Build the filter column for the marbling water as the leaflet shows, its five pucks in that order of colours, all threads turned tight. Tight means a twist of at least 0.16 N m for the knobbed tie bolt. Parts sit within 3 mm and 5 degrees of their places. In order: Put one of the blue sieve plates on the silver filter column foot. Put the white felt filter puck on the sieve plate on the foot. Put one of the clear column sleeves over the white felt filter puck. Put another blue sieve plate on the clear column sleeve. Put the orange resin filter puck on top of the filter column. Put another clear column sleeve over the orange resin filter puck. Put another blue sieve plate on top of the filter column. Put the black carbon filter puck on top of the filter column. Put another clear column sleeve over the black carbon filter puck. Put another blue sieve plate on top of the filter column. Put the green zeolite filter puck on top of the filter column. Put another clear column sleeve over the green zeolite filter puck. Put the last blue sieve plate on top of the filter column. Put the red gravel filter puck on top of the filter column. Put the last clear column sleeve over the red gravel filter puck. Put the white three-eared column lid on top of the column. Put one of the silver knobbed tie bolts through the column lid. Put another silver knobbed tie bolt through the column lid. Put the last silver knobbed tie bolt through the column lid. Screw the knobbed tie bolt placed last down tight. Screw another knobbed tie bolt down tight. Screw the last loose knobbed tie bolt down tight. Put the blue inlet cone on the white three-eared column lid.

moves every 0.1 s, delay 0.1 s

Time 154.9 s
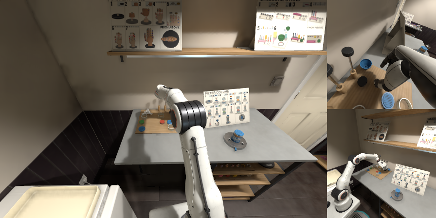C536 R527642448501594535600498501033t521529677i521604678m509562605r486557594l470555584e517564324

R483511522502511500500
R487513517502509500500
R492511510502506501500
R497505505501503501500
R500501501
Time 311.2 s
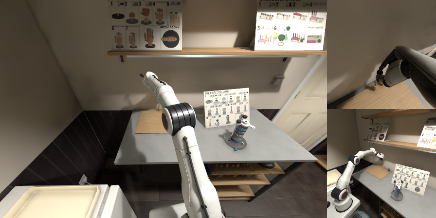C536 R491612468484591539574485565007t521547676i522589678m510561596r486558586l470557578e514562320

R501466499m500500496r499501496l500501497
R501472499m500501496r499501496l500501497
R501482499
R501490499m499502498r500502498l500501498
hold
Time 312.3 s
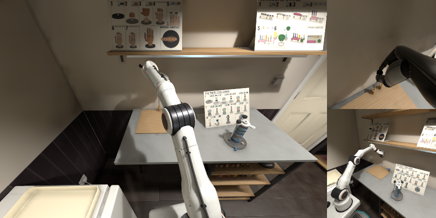C536 R492598467482591538571485569008t521547676i522589678m509563590r486560579l469559572e517558317

R532491463500493500500
R536492459500494501500
R538493458500495501500
R537493458499496500500
R536493458499496500500
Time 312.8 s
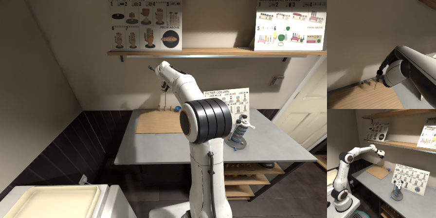C536 R509594447477590537562484577008t521547676i522589678m509563590r486560579l469559572e528541291

R537492459499496500500
R538492459498496500500
R537492460498496500500
R537492460499497499500
R539491459499497499500
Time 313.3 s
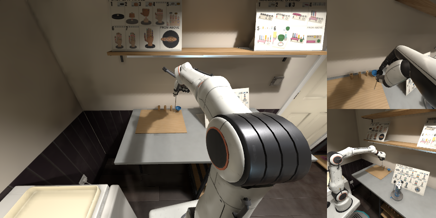C536 R529590425475590534556485581008t521547676i522589678m509563590r486560579l469559572e534536267

R538491460499496500500
R539491461498496500500
R540491462498497500500
R540490463499497500500
R540490463499496499500
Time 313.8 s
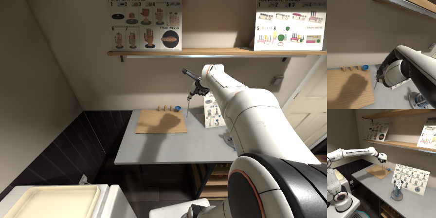C536 R549586404472590533551485585008t521547676i522589678m509563590r486560579l469559572e531537250

R541489463498496499500
R541489465498497500500
R543489467499497500500
R545489469499497500500
R547489472498497500500
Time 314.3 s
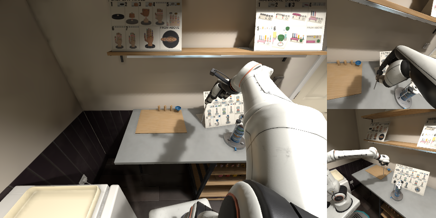C536 R572580385471590532546484587008t521547676i522589678m509563590r486560579l469559572e523538247

R548489474498497500500
R550489477
R550488481499498500500
R551488485498498500500
R553489488498498500500i502490497m500501499r499501500
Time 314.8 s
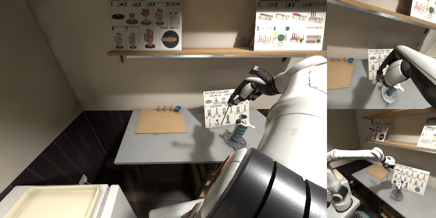C536 R600574371470590530542485589008t521547676i522589678m509563590r486560579l469559572e529536258

R555489490499498500500
R553490492
R553492493500499500500
R549495494
R539499495
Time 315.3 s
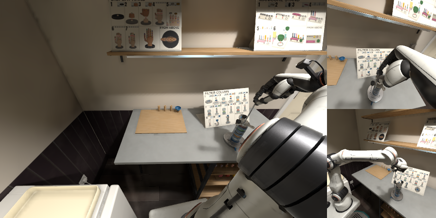C536 R626569366469591529540485591009t521547676i522589678m509564589r485561580l469559572e550538270

R526503497
R512503498500500499500
R504501499
hold
R499500500500500500500
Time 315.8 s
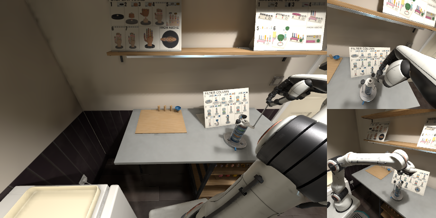C536 R636570365469591528539485591009t521547676i522589678m509564589r485561580l469559572e556539272

hold
R499499500
R499499501t503510497i501490497
R500499503499500500500
R501500505498500501500
R500502505
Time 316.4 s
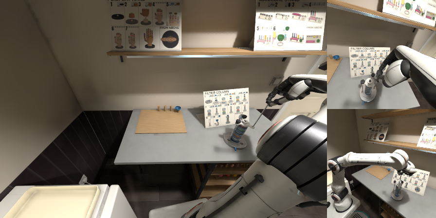C536 R637570366469591527539486591009t523546676i522588677m509564589r485561580l469559572e558540273

R500504503
R499504501
R499504500t500511497
R499503500
R499502499
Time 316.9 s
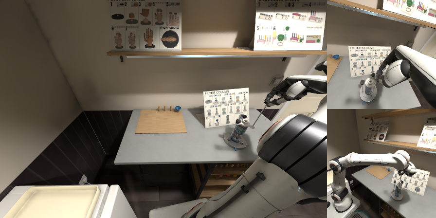C536 R637572367468591527539487591009t523546676i522588677m509564589r485561580l469559572e558540274

hold
hold
hold
R499499500
R499496500
R499493501
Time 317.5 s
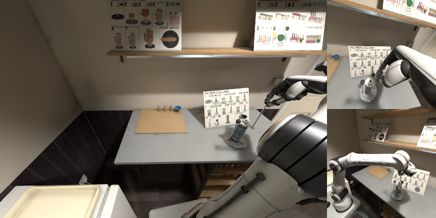C536 R637572367468591527539487591009t522547676i522588677m509564589r485561580l469559572e558540274

R500493501
R501495502
R501498504
R500499504
hold
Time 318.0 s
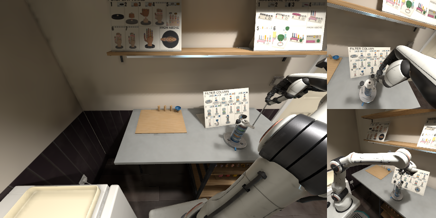C536 R638570369468591526539487591009t522547676i522588677m509564589r485561580l469559572e560541275

hold
R499499500
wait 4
R498499500
R496500500
hold
hold
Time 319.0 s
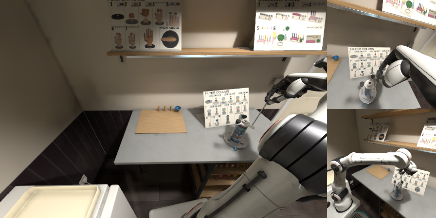C536 R637570369468591527539487591009t522547676i522588677m509564589r485561580l469559572e559541274

hold
R499499496
R499499494500500499500
R499501494
R498504496
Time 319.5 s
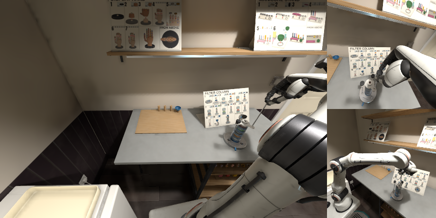C536 R637571368469591527539487591009t522547676i522588677m509564589r485561580l469559572e558540274

R499505498
R499504499
R499503499
hold
R499500499
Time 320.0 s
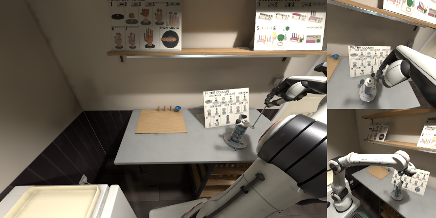C536 R637573367469591527539487591009t522547676i522588677m509564589r485561580l469559572e557540273

Rt499511497
hold
R499499500
R499501500
R499509500
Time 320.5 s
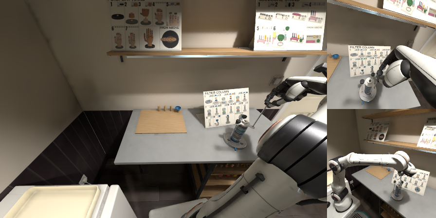C536 R637573367469591527539487591009t521547676i522589677m509564589r485561580l469559572e557540273

R499519500
R499529500500498500500
R499534500500497500500t502510497
R499537500500497500500
R499536499500497500500
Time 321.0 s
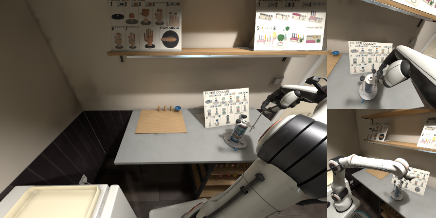C536 R637587367468591526536487592009t521547676i522589677m509564589r485561580l469559572e558540273

R499529499500497500500
R499520499
R499511500
R499504500
hold
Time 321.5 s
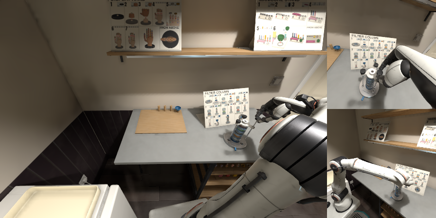C536 R637599367467591525533487593009t521546676i522589677m509564589r485561580l469559572e559541274

hold
hold
R499505499
R499511499501500500500
R499514499
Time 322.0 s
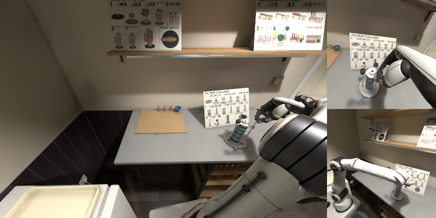C536 R637602367467591525533487593009t521546676i522589677m509564589r485561580l469559572e559541274

R499514500
R499513500
R499510500
R499506499
hold
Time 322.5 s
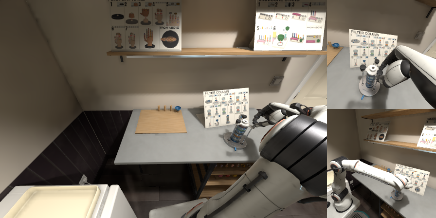C536 R637608367467591525533486593009t521546676i522589677m509564589r485561580l469559572e560541274

R499500500
hold
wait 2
R499501499499500500500
R499503500499500501500
R499504500
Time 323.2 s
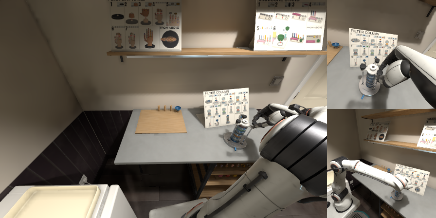C536 R637609367466591525534487593009t521546676i522589677m509564589r485561580l469559572e560541274

R499504500
R499503499
R499503499
hold
hold
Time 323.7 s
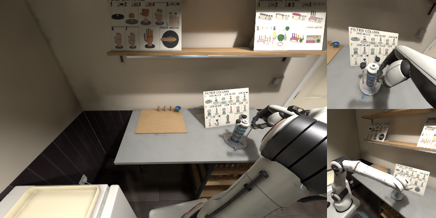C536 R637611367466591525534487593009t522546676i522588677m509564589r485561580l469559572e561541275

R499500499500505500500
R498500499500512500500t501509498i501492498
R497500498500522499500t501508498i501493498
R496500497500530499500
R495500497500531499500i500494499
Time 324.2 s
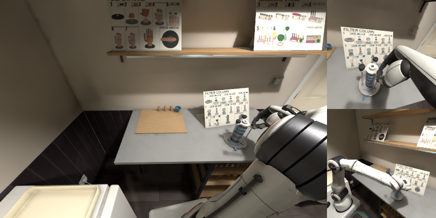C536 R637611367472591532555488583009t522546676i522588677m509564589r485561580l469559572e548537269

R496500498499527499500
R496500499499524499500t500507499
R497500500500519498500
R497499500500516498500
R498500500499514499500
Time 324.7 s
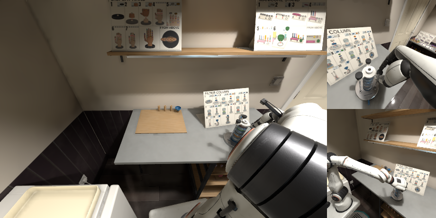C536 R637611367489591541585487550009t522547677i522589678m509564589r485561580l469559572e534536262

R498500500499513500500
R498500500499513500500
R497500501500514499500
R497500501500514499500
R498500501500513500500
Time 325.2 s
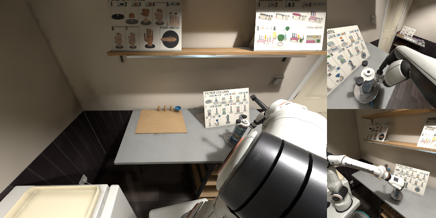C536 R636611367500591542595487527009t521547677i522590678m509564589r485561580l469559572e531536259

R498500501499513500500
R498499501499511500500
R499499501500508500500
hold
hold
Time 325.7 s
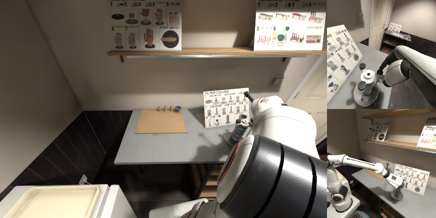C536 R636611367508591541599488509009t520547677i522590678m509564589r485561580l469559572e531536259

hold
R500499500t502503499i501496499
Rt500501500i500499500
R500498500t500499500i500501500
R500497500t500499500i500502500
R499494500t501498500i500502500
R499490500t500498500i499503500
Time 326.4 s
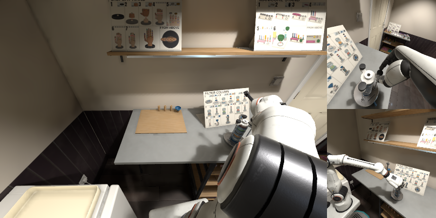C536 R636611367508591541599488509012t520545677i522592678m509564589r485561580l469559572e531536259

R500485500t500492500i499507500m500498504r500498503l501498503
R500483500499501500500t501492500i500505500m500499505r501496505l500498505
R500487501492501501500i500502500m500498511r500497509l501496505
R500493503485501503500m500500507r500499506l501498507
R501498504481502504500m500500504r500500504l501500505
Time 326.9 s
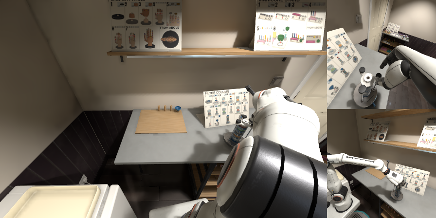C536 R636604367507595531599490508022t521536677i521598678m509562599r486557588l469555579e533536261

R501499504481502504500m500500503r500500503l500501504
R501499505482501504500m500500503r500500503l501500503
R501499504484501504500m500500503r500500503
R500500503489501503500m500500503r500500503
R499500501494500501500m500500503l500500501
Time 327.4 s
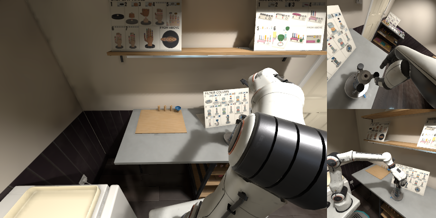C536 R636604367500600503600499507022t521536677i521598678m509562602r486557593l470556584e543537274

Rm499500503
hold
hold
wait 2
Rt500498500i500502500m500500501
Rt500488502i501515502m500502513
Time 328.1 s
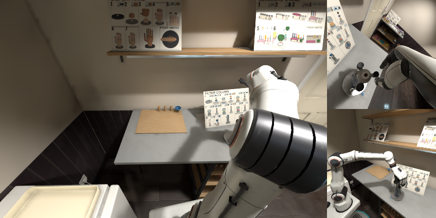C536 R636604367500600500600500507023t521536677i521598678m509561605r486557594l470556585e543537275

Rt500470503i504530503m498519548
Rt500458499i509540499m496561566
Rt500465497i506531497m498578552
Rt500478496i508519496m503561521
Rm504531502
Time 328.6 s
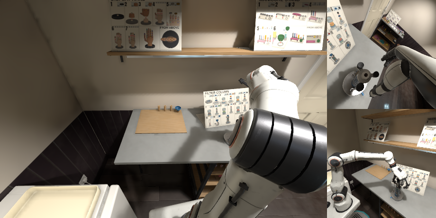C536 R636604367500600500600500507134t521487676i530646678m506638679r486557594l470556585e543537275

hold
hold
R500499499500485500500t500507501i500492501m500493500
R500499499499470500500t500513501i500486501m500488500
R500498498500466500500t500516501i500487500m500488500
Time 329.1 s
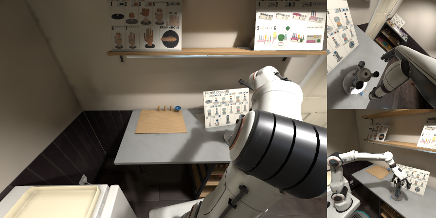C536 R636604367500600499596500529127t521492676i534639678m509641678r486557594l470556585e542537272

R500499499501468500500t500513500i500489500m500488500
R500499499502470500500t500513500i500488500m500488500
R500499499502472500500t500514500i500488500m500488500
R501499499501473500500t500513500i500489500m500488500
R501500499501473500500t500511500i500488500m500488500
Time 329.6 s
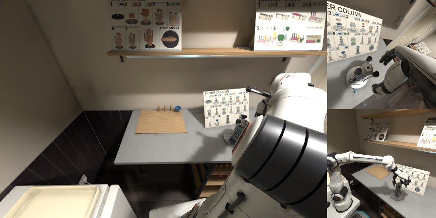C536 R636604367500600499565500576085t521515677i534620678m509622678r486557594l470556585e542537270

R500501499501473501500t500510500i500488500m500488500
R500500499501471501500t500509500i500488500m500488500
R501500500501469501500t500509500i500488500m500488500
R501500500501468501500t500509500i500488500m500488500
R500500500501466501500t500509500i500487500m500488500
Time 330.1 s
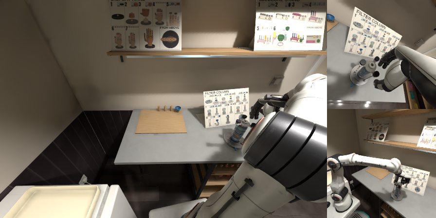C536 R637604367501600500515500599050t521530677i534600678m509602678r486557594l470556585e552539274

R500500499501464501500t500509500i500487500m500488500
R500500500500463502500t500510500i500494500m500488500
R501501500499463502500t500510500i500494500m500495500
R500501500499463502500t500506500i500499500
R500502500499463502500t500502499i499495499m500497499r500500499l501500499
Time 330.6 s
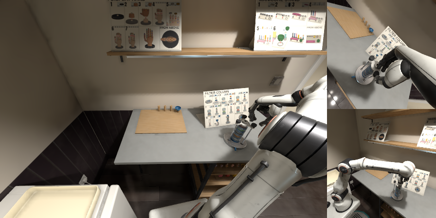C536 R637605367501600501448499585022t521544677i534587678m509588678r486557594l470556585e571548285

R499502500499466502500t500501500i500498500m500497500r500499500l501500500
R499503501499469502500i500499500m500499500r499500500
R499502500498479501500t500505499i500499499m500500499r500500498l500500499
R499502500498489501500t500502500i500501500m500499500r500501500l500500501
Rt500501500i500499500m500499500l501500500
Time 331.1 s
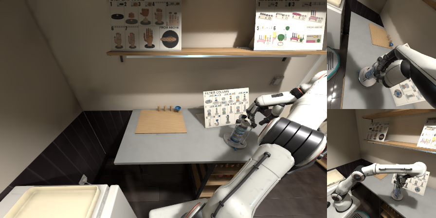C536 R637606368500600501415499553017t522547676i534585678m509585677r486557593l470555585e584561296

Rt500504499i500498500m500497500r500501498l500500498
Rt500499500i500501500m500501500r500500501l501500500
Rt500500501l500500501
Ri500502500m500501500
R498505499
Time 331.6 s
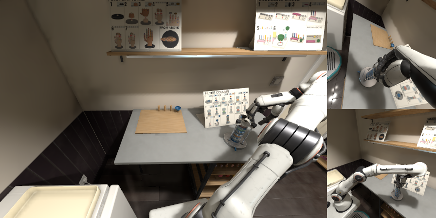C536 R637606368499600500415499553017t521547677i534585678m509586678r486557594l470556585e585562297

R498512499
R498511499500509500500
R498504498500522500500
R498500498501531500500t500502499i500499500
R499499498501534499500t500503499m500499501
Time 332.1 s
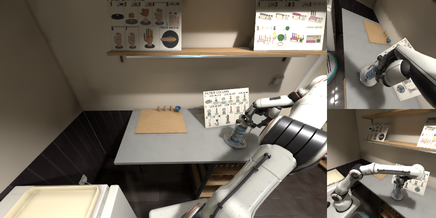C536 R636610367498600499438499578019t521545677i534586678m509586678r486557594l470556585e578554290

R499498498502535498500i500498500
R498498498502533498500t501504499m500498500
R498498498502534498500
R498498498501534498500t502505499m500497499
R498498498501533498500m500497498
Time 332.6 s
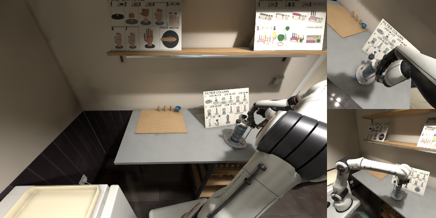C536 R636610367498600500496500600019t520547677i534586678m509587679r486557594l470556585e559541278

R498498499501531498500i499498500m500496498
R498497499501524498500t502505499
R498498499501513498500m499495498
hold
Ri499497499m500494498
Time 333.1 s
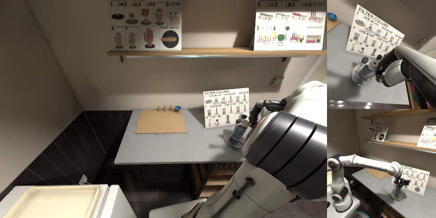C536 R636610367500600501525499597018t521547677i534586679m509587679r486557594l470556585e549538273

R499498499t502505499
Rm500494497
Rt501506498i500497498
R499498499500508500500
R498498499500520500500m500494497
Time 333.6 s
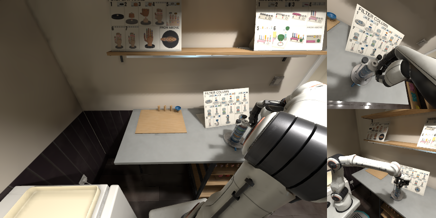C536 R636610367500600501529499596018t522547677i534586678m509586678r486557594l470556585e548538272

R497498499500527500500i499496499m500494497
R497498499500527499500t500504499i499498500m500496499r500500499
R497497499500526499500t501507498i499497499m500495498r500500497l500500498
R497497500500526499500t501511497i499495498m499493497r500500496l501500496
R498498500500526499500t501511497i499494498m499492497r500500496l501501496
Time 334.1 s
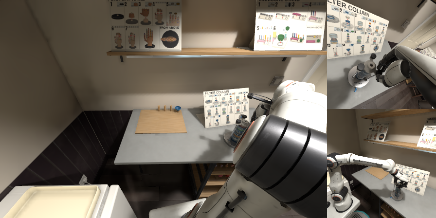C536 R636610367499600501571500570018t521548676i534587678m509588679r486557591l470556583e541537269

R498498500500526499500i499493498m499491496r500500496l501501496
R498498500499528499500t502512497r500500496l501501496
R498498500499529499500r500501496
R499497501499530499500t501511497r500501496l500501497
R499497501499530499500t501510497r500501496l500501497
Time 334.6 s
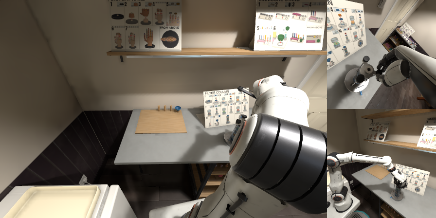C536 R636610367500600501597500524017t522549676i534587678m508587678r486558585l470557577e541537272

R499497500499520499500t501509498m500492497r500501496l500501497
R499498500499509499500t501508498r499501497l500501497
Ri499494498m500493497r499501497
Rt501507498i499495499m500494498r499502498l500501498
Rt501506498m500495498
